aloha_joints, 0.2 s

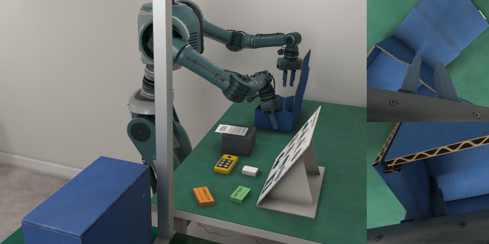R joints 62 12 -90 86 43 -83 92, 480 -8 25, 33 -8 -94, 23 97 0, 9. L joints 57 37 -51 80 62 -102 -42, 533 265 126, -1 -1 -100, 96 29 -1, 22. Torso joints 438. Base. Camera 382 -1747 753, -15 91 -39, 99 17 0
[0.996, 0.648, -0.887, 1.397, 1.076, -1.772, -0.732, 0.20, 1.079, 0.211, -1.568, 1.504, 0.744, -1.447, 1.600, 0.08, 0.438, 0.000, 0.000, 0.000]

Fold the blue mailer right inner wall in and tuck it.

[0.978, 0.634, -0.854, 1.354, 1.031, -1.738, -0.535, 0.20, 1.078, 0.296, -1.570, 1.564, 0.739, -1.430, 1.583, 0.06, 0.438, 0.000, 0.000, 0.001]
